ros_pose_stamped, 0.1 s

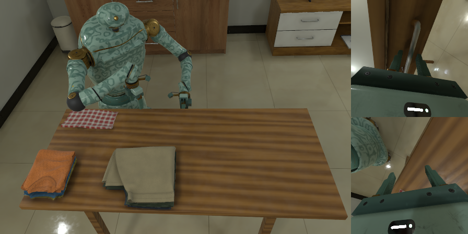R 471 -122 814, 0 0 -100, 100 -5 0, 79. L 619 76 675, 68 -69 -25, -18 17 -97, 36. Base. Camera 1517 -664 1827, -57 43 -70, 66 75 -7
right_pose: {position: {x: 0.4713, y: -0.1222, z: 0.8139}, orientation: {x: -0.723, y: -0.691, z: 0.001, w: 0.001}}
right_gripper: {position: 0.0789}
left_pose: {position: {x: 0.6190, y: 0.0758, z: 0.6753}, orientation: {x: -0.301, y: 0.730, z: -0.568, w: 0.233}}
left_gripper: {position: 0.0358}
base: {forward: 0.0000, left: 0.0000, turn_left: 0.000}

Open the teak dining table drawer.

right_pose: {position: {x: 0.4712, y: -0.1221, z: 0.8140}, orientation: {x: -0.723, y: -0.691, z: 0.001, w: 0.001}}
left_pose: {position: {x: 0.6223, y: 0.0729, z: 0.6736}, orientation: {x: -0.302, y: 0.730, z: -0.567, w: 0.233}}
